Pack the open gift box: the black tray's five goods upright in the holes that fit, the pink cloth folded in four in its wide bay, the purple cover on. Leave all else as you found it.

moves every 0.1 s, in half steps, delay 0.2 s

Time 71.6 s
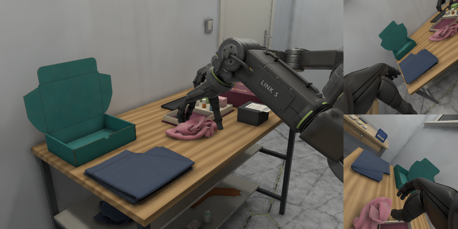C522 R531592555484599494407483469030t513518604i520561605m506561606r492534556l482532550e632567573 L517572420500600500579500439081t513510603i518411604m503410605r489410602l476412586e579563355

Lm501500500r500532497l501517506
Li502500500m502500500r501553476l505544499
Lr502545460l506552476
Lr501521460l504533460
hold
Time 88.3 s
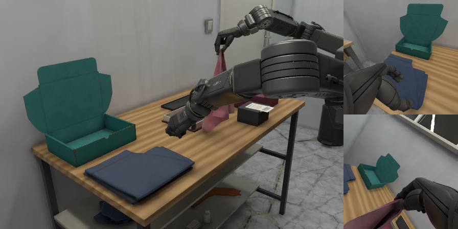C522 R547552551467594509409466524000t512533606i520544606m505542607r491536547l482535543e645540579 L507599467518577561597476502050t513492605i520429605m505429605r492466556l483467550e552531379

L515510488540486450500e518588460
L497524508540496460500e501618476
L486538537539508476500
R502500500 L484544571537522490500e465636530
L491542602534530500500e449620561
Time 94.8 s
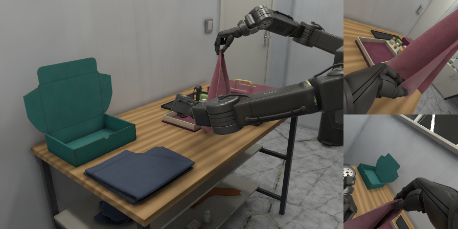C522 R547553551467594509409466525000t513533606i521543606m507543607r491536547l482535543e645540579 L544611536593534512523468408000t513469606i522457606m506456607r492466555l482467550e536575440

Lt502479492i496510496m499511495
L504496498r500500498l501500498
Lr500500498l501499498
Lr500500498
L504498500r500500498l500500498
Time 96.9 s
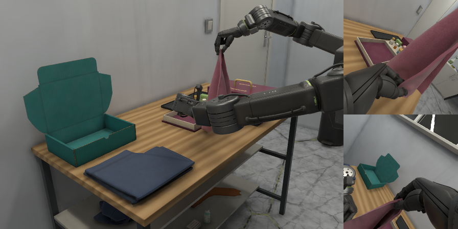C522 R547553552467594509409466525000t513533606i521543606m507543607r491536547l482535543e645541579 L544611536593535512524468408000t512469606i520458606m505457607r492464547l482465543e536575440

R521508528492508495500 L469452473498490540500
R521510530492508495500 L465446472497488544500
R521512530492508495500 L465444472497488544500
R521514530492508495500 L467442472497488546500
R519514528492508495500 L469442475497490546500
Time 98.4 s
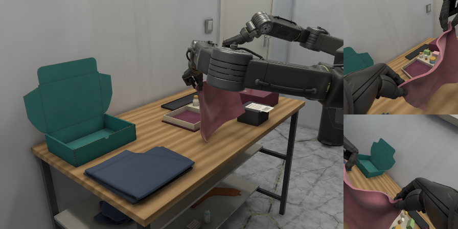C522 R556564566476597499412479543000t513533606i521543606m507543607r491536547l482535543e655547583 L523579524526594523559504419000t512468606i521458605m505457607r492464547l482465543e533538420

R506516505496504498500e502498500 L490460495497494526500
L494474497498496516500
R504504500 L498488498
hold
hold
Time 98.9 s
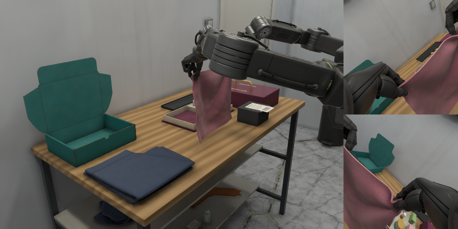C522 R557568567478597496414482547000t513533606i521543606m507543607r491536547l482535543e656548584 L520569523502598522561516423000t512468606i521458605m505456607r492464547l482465543e535531419

L502498498
hold
hold
hold
R500498496
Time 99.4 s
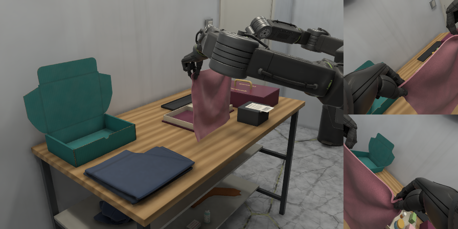C522 R557569567478597496414482547000t513533606i521543606m507543607r491536547l482535543e657548584 L519569523501598522561517423000t512468606i521458605m505456607r492464547l482465543e535531420

hold
hold
hold
hold
hold
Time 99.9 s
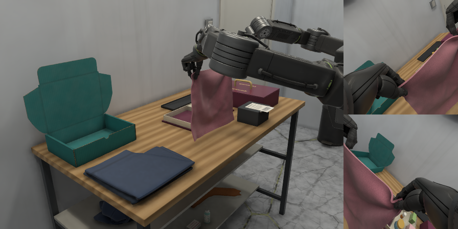C522 R557569567478597496414482547000t513533606i521543606m507543607r491536547l482535543e656548584 L519569523501598522561517423000t512468606i521458605m505456607r492464547l482465543e535531420

hold
hold
hold
hold
hold
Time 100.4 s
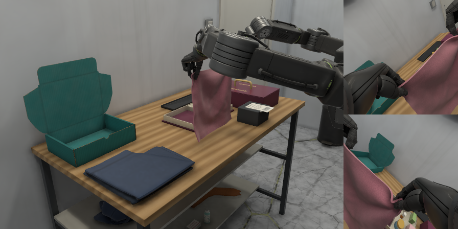C522 R557568567478597496414482547000t513533606i521543606m507543607r491536547l482535543e656548584 L519569523501598522561517423000t512468606i521458605m505456607r492464547l482465543e535531420

hold
hold
hold
hold
hold
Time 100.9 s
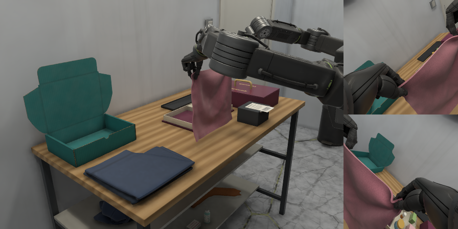C522 R557568567478597496414482547000t513533606i521543606m507543607r491536547l482535543e656548584 L519569523501598522561517423000t512468606i521458605m505456607r492464547l482465543e535531420

hold
hold
hold
hold
R485506512 L485506512502500502500
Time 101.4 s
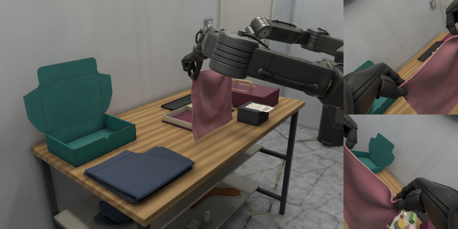C522 R557568567478597496414482547000t513533606i521543606m507543607r491536547l482535543e656548584 L519569523501598522561517423000t512468606i521458605m505456607r492464547l482465543e535531420

R467514529 L467516529
R447528545502500502500 L447528547502500502500e494514552
R442538550 L440540550e494520558
R467552529498500498500 L467552529498500498500e494522540
R504560498495500493500 L504562496495500493500e495520510
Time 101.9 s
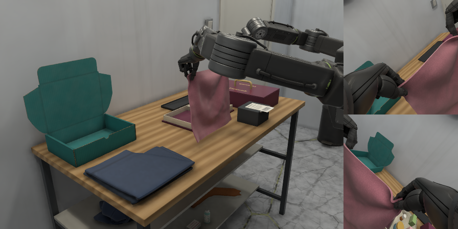C522 R552570571478597496414482547000t513533606i521543606m507543607r491536547l482535543e653549583 L515571527500597522561518423000t512468606i521458605m505456607r492464547l482465543e534532424

R540562468491500491500 L540562466493500491500
R562558450491500489500 L560558448491500489500
R568558443491500489500 L566556443491502489500
R568562443491498489500 L569560441491502489500
R566566445491498489500 L566564443491502489500
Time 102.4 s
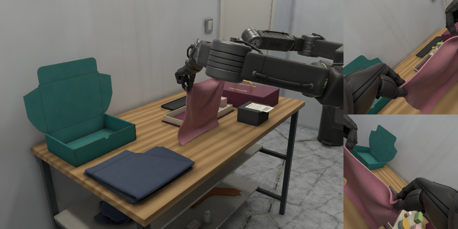C522 R552582571482598492413488548000t513533606i521543606m507543607r491536547l482535543e654554583 L515583527504598519562512422000t512468606i521458605m505456607r492464547l482465543e533536425

R564568444491498491500 L566568445491500491500
R564568444493498491500e532522503 L566568445491500491500e499520470
R566568445493500491500e530522503 L566568445491502491500e499520472
R566568445493500491500e528522501 L566568445493502491500e501524474
R564568446493500491500 L564568446493502491500
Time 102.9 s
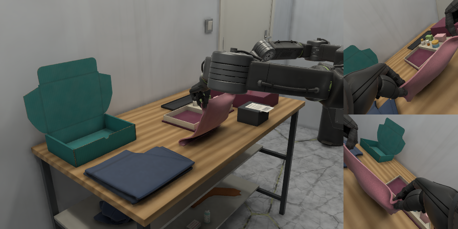C522 R566596559488598487412496548000t513533606i521543606m507543607r491536547l482535543e662560585 L529596515511598513562504421000t512468606i521458605m505456607r492464547l482465543e533541416

R555558454493498491500 L555558454495500491500
R544548462 L544548462495500493500
R529530475 L529530475
R516516486498500498500 L518516486
R509506493498500498500
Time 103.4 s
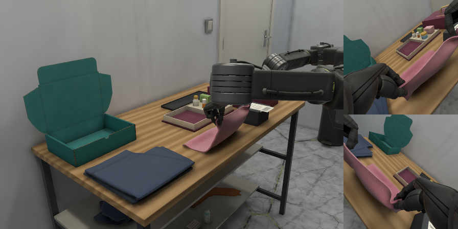C522 R578609549494598482412503547000t513533606i521543606m507543607r491536547l482535543e667564585 L541609505517598509561497421000t512468606i521459605m505457607r492464547l482465543e533546410

hold
L502500498
hold
hold
R493480505502500502500 L493480505
R485458512504500504500 L487462513504500504500
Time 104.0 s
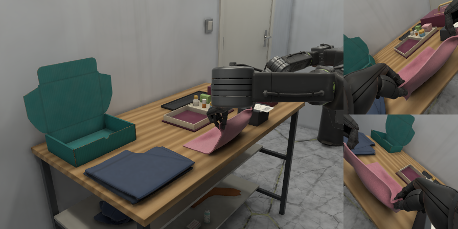C522 R580612547495598481412504547000t513533606i521543606m507543607r491536547l482535543e668565585 L543612503517598508561496421000t512468606i521459605m505457607r492464547l482465543e533547410

R476434520505500507500 L476440520505500507500
R471422525507500509500 L471426525507500509500e503466506
R467414529509502511500 L467420529509500511500e503464506
R464412532509502511500 L464416532511498511500e503466508
R462414532511502511500 L462418534511498511500e503470512
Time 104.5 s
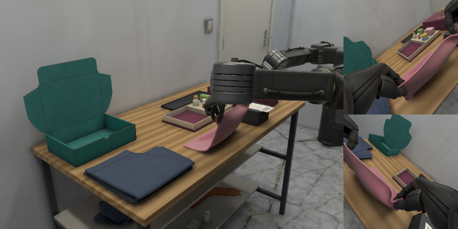C522 R577603550492598484412501547000t513533606i521543606m507543607r491536547l482535543e667562585 L540604506515598510561499421000t512468606i521459605m505456607r492464547l482465543e534544410

R460416532509502511500 L460422534509498511500e502472516
R465428528509500511500 L465432530509500511500e502476516
R471442523507500509500 L471446525507500509500
R482464516 L482464514
R493480509 L491480507
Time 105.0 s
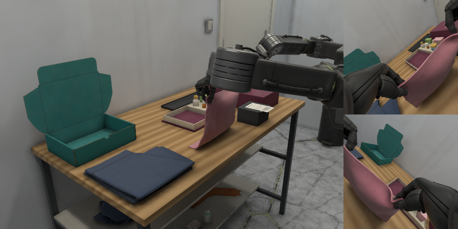C522 R568586557485598490413491548000t513533606i521543606m507543607r491536547l482535543e663555585 L531588513507598517561509422000t512468606i521458605m505456607r492464547l482465543e534537413

hold
hold
hold
R502498498
hold
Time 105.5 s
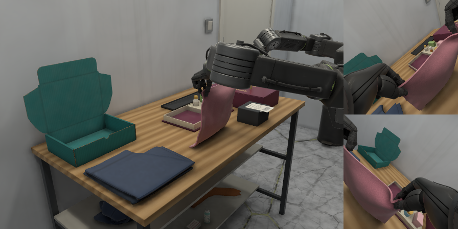C522 R566581559482598492413488548000t513533606i521543606m507543607r491536547l482535543e662554585 L528583516505598519561512422000t512468606i521458605m505456607r492464547l482465543e534536414

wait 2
R513516487498500498500 L515514488498500498500
R527536477496500496500 L527530477496500496500
R542558466493500493500e522518502 L542550464495500493500
R551570459493500491500 L549560459493500491500
R553578455491498489500 L555570456491502489500
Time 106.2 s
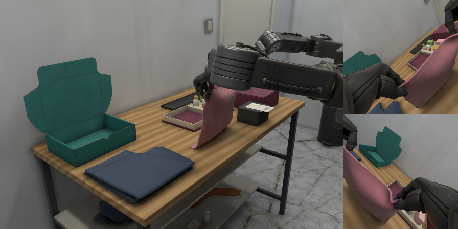C522 R568585557484598491413490548000t513533606i521543606m507543607r491536547l482535543e663555585 L531586514506598517562510422000t512468606i521458605m505456607r492464547l482465543e534537413

R553582453491498489500 L555576454489502489500
R553586455489498489500 L553580455489502489500
R551584457491498489500 L551580457491502489500
R544574462493498491500 L544572462493502491500e499528490
R535560470495500493500e508522499 L537560470495500493500e497520494
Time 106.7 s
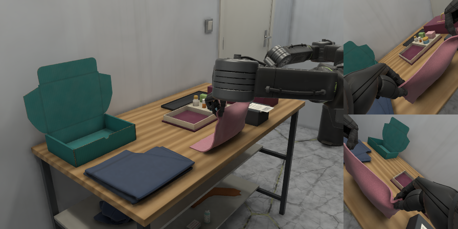C522 R579601548491598485412499547000t513533606i521543606m507543607r491536547l482535543e668561585 L542601504513598511561501421000t512468606i521458605m505456607r492464547l482465543e534543408

R524538480496500496500 L524538480496500496500
R513520489 L513520487
R507508495498500498500 L505508494
L502502496498500500500
hold
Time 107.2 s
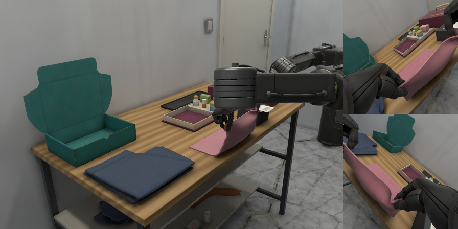C522 R585611543494598482412504547000t513533606i521543606m507543607r491536547l482535543e670565585 L548611500518598508561496421000t512468606i521459605m505456607r492464547l482465543e534547407

hold
hold
R487510513502500500500 L486510515502502502500
R471524527504502502500 L469524529502502504500
R453538543508504503500 L451538545503502506500
R444546550508504505500 L442546554503502508500
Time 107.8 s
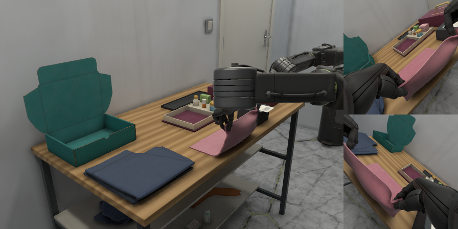C522 R585612543495598482412504547000t513533606i521543606m507543607r491536547l482535543e670565585 L547612500517598508561495421000t512468606i521459605m505456607r492464547l482465543e534547407

R440550554510504505500 L438550558505502511500
R440550554509504507500 L438550558505502511500e492524559
R444550552509504507500 L440550554505502511500e494524560
R447550549509504507500 L444550550507502511500
R451548545511502509500 L449548547507500511500
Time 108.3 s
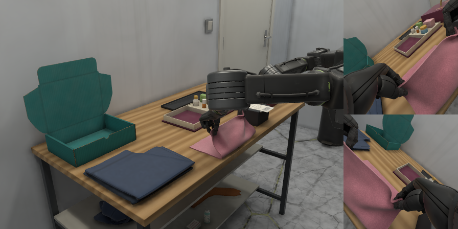C522 R573621554492599487413500549000t513533606i521543606m507543607r491536547l482535543e664570583 L535621511513599509559500420000t512468606i521459605m505456607r492464547l482465543e532552417

R455548542511502509500e473522489 L455548542509500511500
R462544536509502509500 L462544534509498511500
R469544531507502509500 L469544529509498509500
R473540523507502509500 L473540523507498507500
R480536518 L480534520505500507500
